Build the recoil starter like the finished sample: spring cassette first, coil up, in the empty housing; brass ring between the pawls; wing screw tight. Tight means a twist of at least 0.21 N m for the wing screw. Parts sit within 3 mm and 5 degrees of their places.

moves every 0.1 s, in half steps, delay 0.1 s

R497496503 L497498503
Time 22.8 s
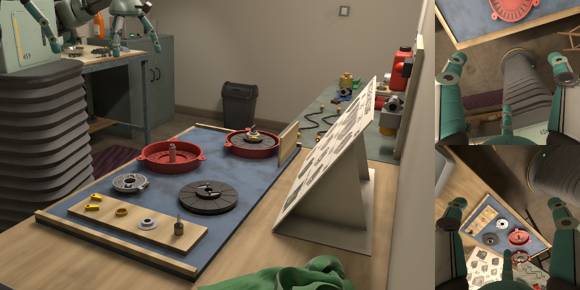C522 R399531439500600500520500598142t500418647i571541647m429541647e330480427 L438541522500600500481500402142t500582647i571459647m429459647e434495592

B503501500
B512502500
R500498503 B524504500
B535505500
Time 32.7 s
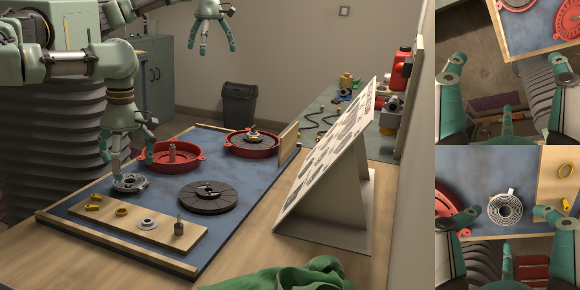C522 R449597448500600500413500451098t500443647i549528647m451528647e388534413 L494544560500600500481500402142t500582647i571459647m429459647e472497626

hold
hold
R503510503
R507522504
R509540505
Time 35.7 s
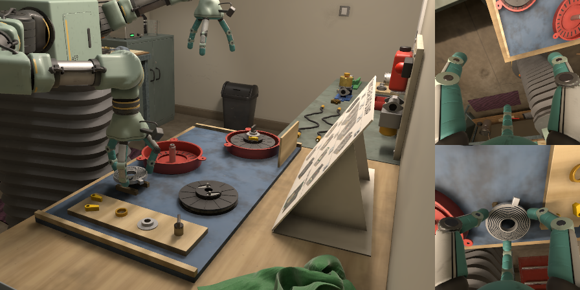C522 R453600452500600500409500459074t500456646i540523647m461521646e396536415 L494544560500600500481500402142t500582647i571459647m429459647e472497626

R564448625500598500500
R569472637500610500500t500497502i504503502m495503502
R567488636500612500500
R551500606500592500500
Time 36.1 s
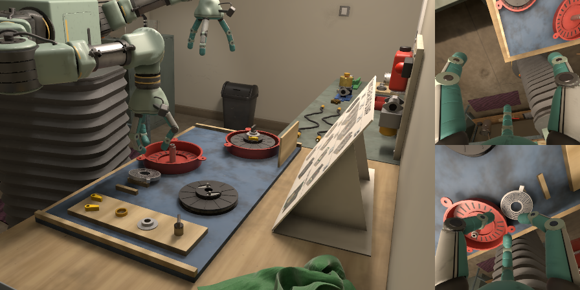C522 R463592469500600500400500506049t500465645i527515644m473515644e411536422 L494544560500600500481500402142t500582647i571459647m429459647e472497626

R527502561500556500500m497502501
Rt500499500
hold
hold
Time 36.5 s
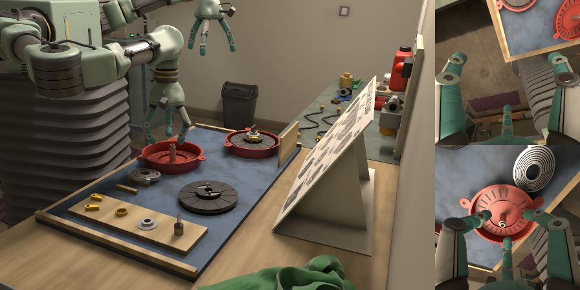C522 R470592483500600500411500546064t500460647i535520647m465520647e424540430 L494544560500600500481500402142t500582647i571459647m429459647e472497626

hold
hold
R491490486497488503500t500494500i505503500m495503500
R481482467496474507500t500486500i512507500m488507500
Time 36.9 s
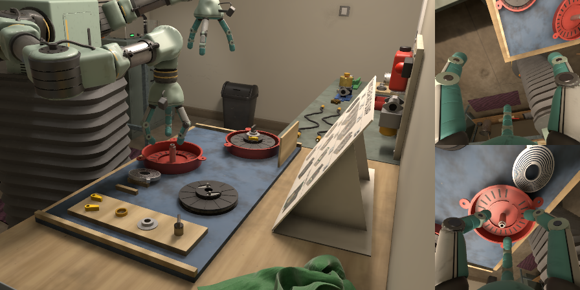C522 R470592483500600500411500546065t500460647i535520647m465520647e424540430 L494544560500600500481500402142t500582647i571459647m429459647e472497626

R461482432492448512500t500486500i512507500m488507500
R445492404488428516500
R439510396484416518500
R447524409484420515500
